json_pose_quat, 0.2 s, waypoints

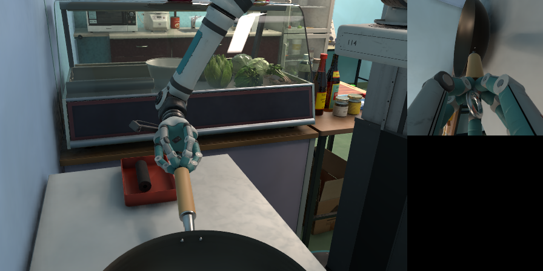R 661 -59 124, 35 90 -27, -66 3 -75, 14, tips 0 -14 146, 12 -3 146, 9 12 147, -9 13 147, -14 -5 147. Base. Camera 965 551 480, -47 -79 -38, -86 50 2
{"arm": {"position": [0.661, -0.059, 0.124], "rotation": [0.595, -0.690, 0.400, 0.094], "gripper": 0.014, "thumb": [0.000, -0.014, 0.146], "index": [0.012, -0.003, 0.146], "middle": [0.009, 0.012, 0.147], "ring": [-0.009, 0.013, 0.147], "little": [-0.014, -0.005, 0.147]}, "base": [0.000, 0.000, 0.000]}

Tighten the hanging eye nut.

{"arm": {"rotation": [0.561, -0.577, 0.548, 0.227], "gripper": 0.000, "thumb": [0.000, -0.006, 0.142], "index": [0.001, 0.002, 0.139], "middle": [-0.004, 0.001, 0.138], "ring": [-0.002, -0.002, 0.138], "little": [0.001, 0.002, 0.138]}}
